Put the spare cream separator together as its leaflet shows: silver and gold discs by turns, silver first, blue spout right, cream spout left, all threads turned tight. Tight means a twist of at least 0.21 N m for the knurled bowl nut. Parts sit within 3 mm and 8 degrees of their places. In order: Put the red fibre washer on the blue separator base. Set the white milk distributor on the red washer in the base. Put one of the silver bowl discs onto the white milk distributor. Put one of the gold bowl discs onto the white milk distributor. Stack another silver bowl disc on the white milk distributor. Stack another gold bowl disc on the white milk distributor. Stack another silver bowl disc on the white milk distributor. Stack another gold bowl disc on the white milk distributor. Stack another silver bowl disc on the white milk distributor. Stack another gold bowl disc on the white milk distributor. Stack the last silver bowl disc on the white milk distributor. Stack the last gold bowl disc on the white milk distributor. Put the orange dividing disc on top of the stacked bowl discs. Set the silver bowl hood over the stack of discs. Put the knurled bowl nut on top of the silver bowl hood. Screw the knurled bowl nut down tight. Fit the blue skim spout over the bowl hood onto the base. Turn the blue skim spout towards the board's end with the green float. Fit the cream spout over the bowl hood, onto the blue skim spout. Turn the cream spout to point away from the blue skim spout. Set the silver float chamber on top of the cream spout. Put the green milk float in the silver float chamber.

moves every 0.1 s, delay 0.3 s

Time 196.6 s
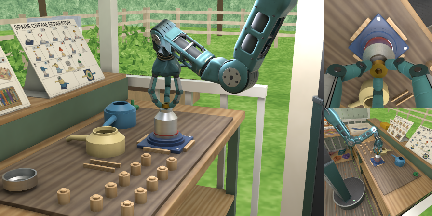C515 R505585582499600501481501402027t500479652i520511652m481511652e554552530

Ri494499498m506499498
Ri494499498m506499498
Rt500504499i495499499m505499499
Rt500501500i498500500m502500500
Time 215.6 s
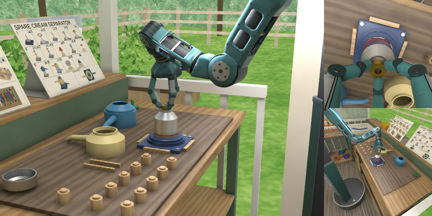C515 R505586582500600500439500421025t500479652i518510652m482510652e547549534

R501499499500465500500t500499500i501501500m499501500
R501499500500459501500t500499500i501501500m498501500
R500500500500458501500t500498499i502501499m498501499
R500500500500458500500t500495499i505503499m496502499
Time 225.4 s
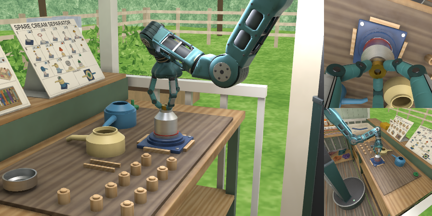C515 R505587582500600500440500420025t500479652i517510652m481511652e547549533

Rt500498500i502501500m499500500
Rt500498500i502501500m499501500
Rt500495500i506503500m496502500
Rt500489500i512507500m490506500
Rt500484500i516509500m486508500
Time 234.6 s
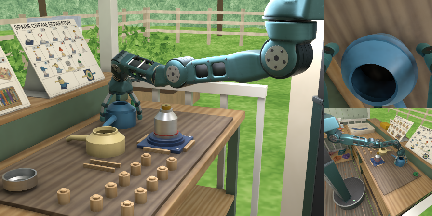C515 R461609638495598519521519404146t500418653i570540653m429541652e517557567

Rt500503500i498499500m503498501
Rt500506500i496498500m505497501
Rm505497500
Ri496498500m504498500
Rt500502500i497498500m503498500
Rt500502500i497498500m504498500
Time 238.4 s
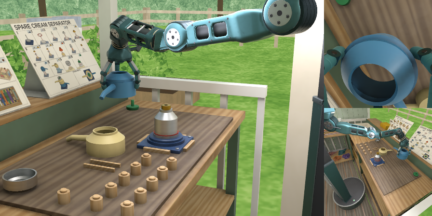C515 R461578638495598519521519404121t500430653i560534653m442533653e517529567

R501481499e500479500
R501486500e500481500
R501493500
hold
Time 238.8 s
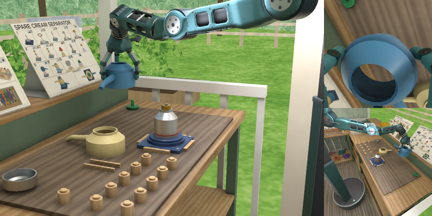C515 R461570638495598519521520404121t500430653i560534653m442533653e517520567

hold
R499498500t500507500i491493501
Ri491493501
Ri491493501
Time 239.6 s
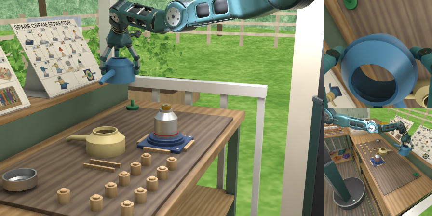C515 R461566638495598519521520404121t500430652i560534653m442533653e517515567

R518501475500496500500i491493501
R524502468499495500500i491493501
R528502462499494500500i491493501
R530502459500493500500i491493501
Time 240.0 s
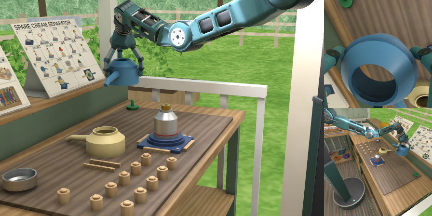C515 R465567633495598519524520405121t500430652i560534653m442533653e521531563

R532503457500492499500i491493501
R532504456499492499500i491493501
R532504457499492500500i491493501
R531504457499492500500i491493501
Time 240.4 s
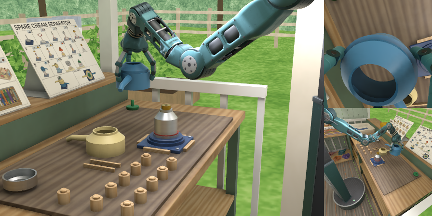C515 R477568617493598519532520407121t500430652i560534653m442533653e530551554

R532503457499492499500i491493501
R531503458500492499500i491493501
R527503463499493500500i491493501
R522503470499494500500i491493501
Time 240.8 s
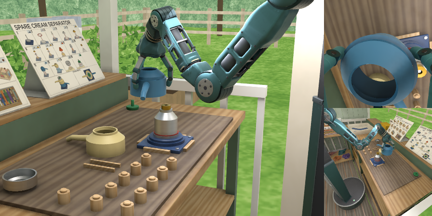C515 R491570599490598518543520412121t500430652i560534653m442533653e540564544

R514501481i491492501
R505500493i491492501
Ri491492501
Ri491492501
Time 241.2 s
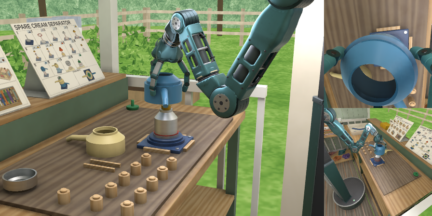C515 R504572583489598517553520417121t500430652i560534653m442533653e550572535

Ri491492501
Ri491492501
R500502500500499500500i491492501
R500514499499499500500i491492501
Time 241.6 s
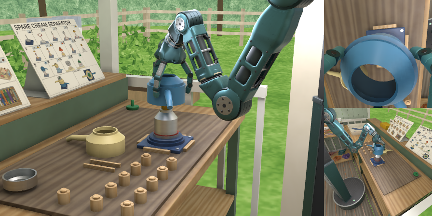C515 R505572581489598516553520418121t500430652i560534653m442533653e551573534

R500527499i491492501
R500535500i491492501
R501538500i491492501m509494500
R501539499500500500500i491492501
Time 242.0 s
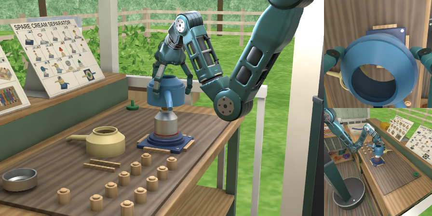C515 R505574581489598516554519418121t500430652i560534653m442533653e553574533

R500537499i491492501
R500531499i491492501m509494501
R500523500i491492501m509494501
R500516500i491492501m509494501
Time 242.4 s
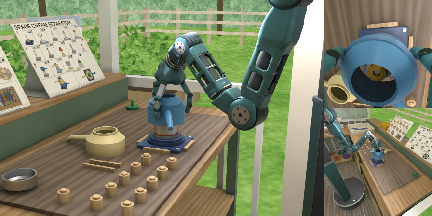C515 R505591581489598515554519418120t500430652i560534653m442533652e562578526

R500511500i491492501m509494501
R501506500i491492501m509494501
Ri491492501m509494501
Ri491492501m509494501
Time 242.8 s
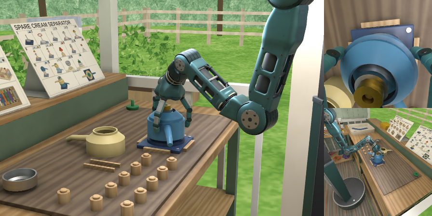C515 R505601581489598515554519418121t500430652i560534653m442533652e567579522

Ri491492501m509494501
R500500500t500505501i494495501m506496501
Rt500501500i498498500m502499500
Rt500499500i501500500m499500500
Rt500499500i501501500m499501500
Rt500498500i502501500m498501500
Rt500498500i502501500m498501500
Rt500494500i505503500m493504500
Rt500491500i509505500m490506500
Ri507504500
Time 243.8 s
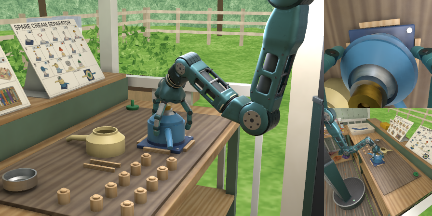C515 R505603581489598515554519418125t500427652i562536652m440535652e568580522

Rm495503500
hold
hold
hold
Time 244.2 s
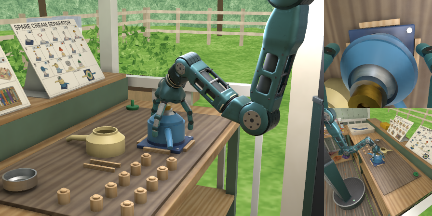C515 R505603581489598515554519418146t500418652i570540652m430540652e568580522

hold
R500500500500501500500t500501500
R499500500500508500500
R499500500500516500500
R499499499500523500500
R499500499500526499500
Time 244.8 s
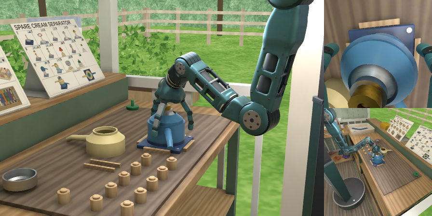C515 R505603581489598515553519418146t500418652i570540652m429541652e568580522

R499500500500527499500
R499500500500528499500
R499499500500528500500
R499499500500527500500
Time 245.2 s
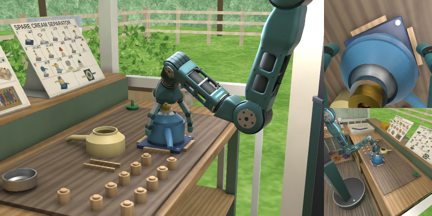C515 R505603581496598518521518404146t500419652i570540652m429541652e563579523

R499500500500527499500
R499500500500526499500
R499499501500522500500
R500499501500516500500
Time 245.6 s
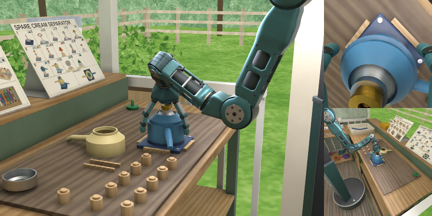C515 R505603581503598518480519404146t500419652i570540652m429541652e555576525

R500500500500508499500
hold
hold
Rt500501500m501500500
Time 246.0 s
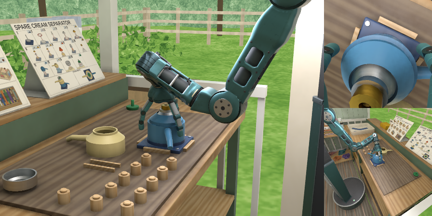C515 R505603581509598517453519414146t500419652i570540652m429541652e547573529

Rt500505500i496497500m505497500
hold
Rt500504500i496498500
Rt500503500i496498500m504498500
Ri496498500m504498500
Rt500502500i496498500m504498500
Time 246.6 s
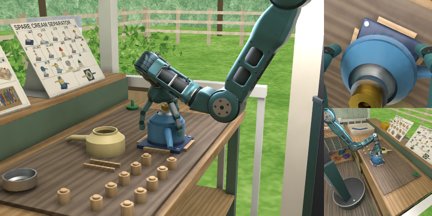C515 R505603581509598517453519414136t500424652i566538653m434538653e547573529

Rt500503500i496498500m504498500
Rt500503500i496498500m504498500
Rt500503500i496498500m504498500
Rt500503500i496498500m504497500
Rt500501500i498499500m503499500
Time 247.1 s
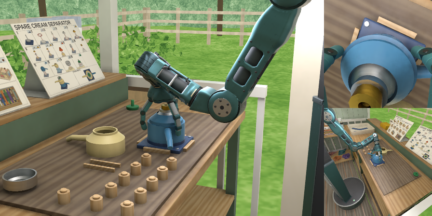C515 R505603581509598517453519414127t500427652i562536653m439535652e547573529

Rt500504501i493496501m507496501
Rt500507501i490494501m510494501
Ri491495501
R500499500t500506501
R500498500
R500498500500497500500i491495501
R500498500500492500500
R501499500500486500500
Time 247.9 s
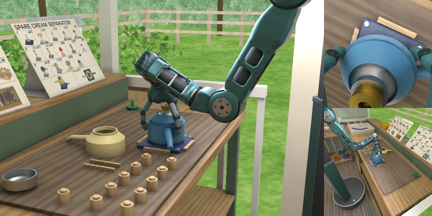C515 R505603581510598517453519414121t500430653i559534653m441534652e547573529

R501499499500480501500
R501499499500476501500
R501499500500474500500
R501500500500474500500
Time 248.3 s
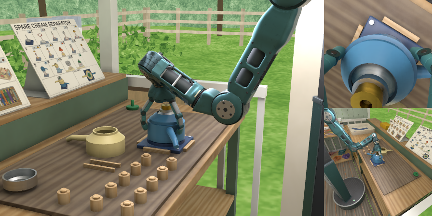C515 R505603581507598518467519408121t500430653i559534653m441534652e549574528

R500500500500475500500
R501499500500475500500
R501499500500474500500
R501500500500474501500
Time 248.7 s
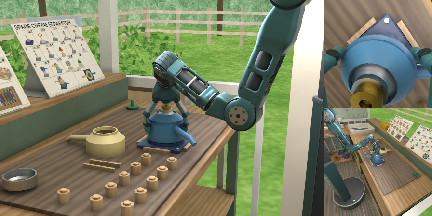C515 R505603581500598519504519402121t500430653i559534653m441534652e557577524

R501500500500475501500
R501499500500479500500
R501499500500484500500
R500501500500490500500
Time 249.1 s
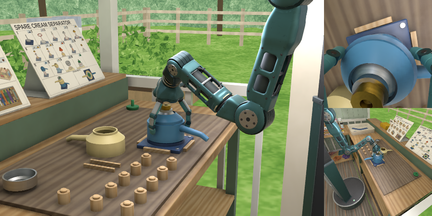C515 R505603581492598517541519411121t500430653i559534653m441534652e564579522

R500502500500496500500
hold
R500500500500500500500
R500500500
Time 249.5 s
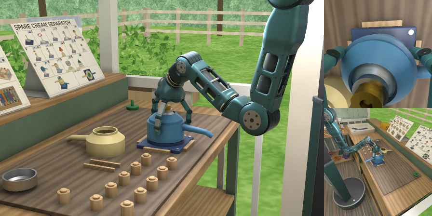C515 R505603581489598516559519421121t500430653i559534653m441534652e568580522

hold
Ri492495501
Rt500503501i496498501m504497501
Rt500499500i501500500m499500500
hold
Rt500498500i501501500m499501500
Rt500498500i502501500m498501500
Rt500497500i503502500m497502500
Rt500492500i508505500m492505500
Rt500492500i509505500m491505500
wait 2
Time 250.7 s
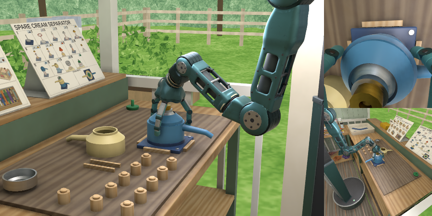C515 R505603581489598516559519422127t500426653i561535653m438536652e568580522

hold
hold
hold
hold
R500493500500502500500
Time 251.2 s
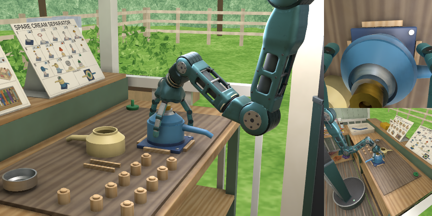C515 R505603581489598516559519422146t500418653i570541652m429541652e568580522

R500482500500505500500
R499478500500511500500
R499482500500520500500
R499489499500525500500
R499494499500526500500
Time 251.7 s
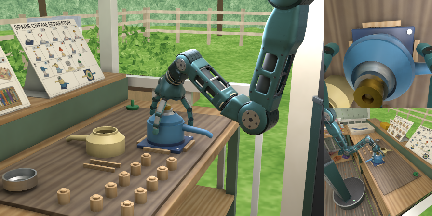C515 R505600581489598516556519420146t500418653i570541652m429541652e566579523

R499498500500527500500
R499501500500527500500
R499504500499526499500
R498506500499526499500
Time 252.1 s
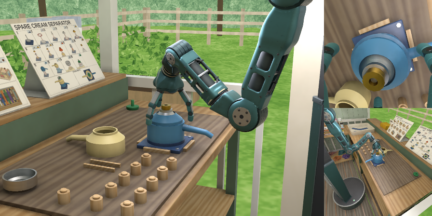C515 R505594581495598519526519406146t500418653i570541652m429541652e559578525

R498508500500527500500
R499511500500526500500
R500515500500522500500
R500517500500517500500
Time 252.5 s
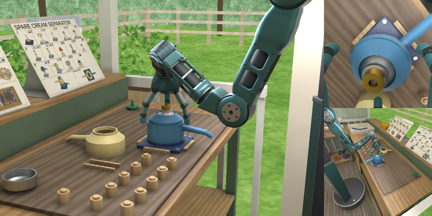C515 R505596581503598518487519403146t500418653i570541652m429541652e552575527

R499514500500510500500
hold
R500501500
hold
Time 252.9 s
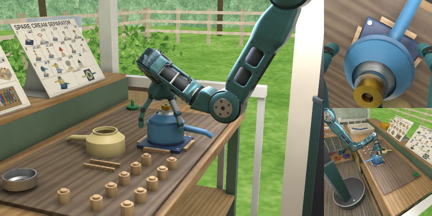C515 R505602581508598517456519412146t500418653i570541652m429541652e547573529

R501500500500500500500t500501500m501499500
Rt500505500i496498500m505497500
R500500500t500505500
Rt500504500i496498500m505497500
Rt500503500i496498500m505497500
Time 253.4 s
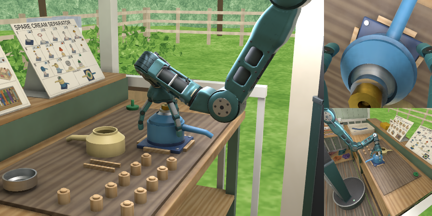C515 R504603581509598517453519414146t500418653i570541652m430541652e547573529

Ri496498500m505497500
Rt500502500i496498500m505497500
Rt500503500i496498500m505497500
Rt500503500i496498500m505497500
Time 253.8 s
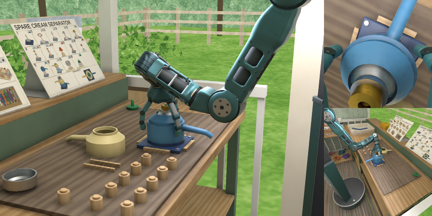C515 R504603581509598517453519414132t500425653i565537653m437536652e547573529

Rt500504500i496498500m500500501
Rt500499500i496498500
Rt500502501m505497501
Rt500506501i493496501m511494501
Rt500508501i491495501m512493500
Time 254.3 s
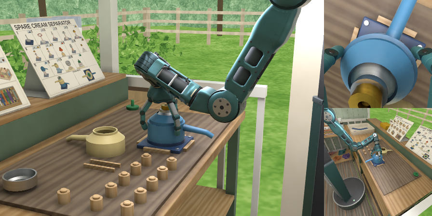C515 R504603581509598517453519414123t500428653i560535653m441534652e547572529

hold
R501499500
R501498500
R501498500500497500500
R501499500500492500500
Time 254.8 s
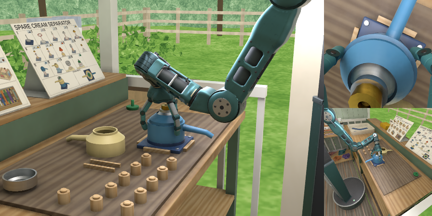C515 R504603581509598517453519414121t500429653i559534652m442534652e547573529

R501499500500485500500
R501499500500479500500
R501499500500476500500
R501499500500475500500
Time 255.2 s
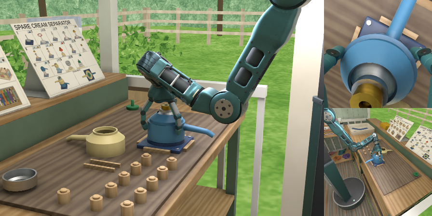C515 R505603581508598517460519410121t500429653i558534653m442534652e548573528

R501499500500474500500
R501500500500474500500
R501500500500474500500
R501499500500474500500
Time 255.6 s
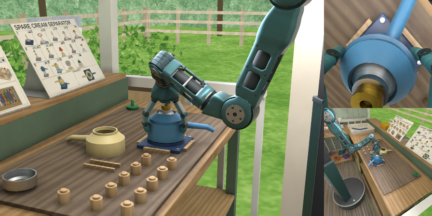C515 R505603581501598518495518402121t500429653i558534653m442534652e555576525

R501499500501474501500
R501499500501475501500
R501500500500478500500
R500500501500483500500
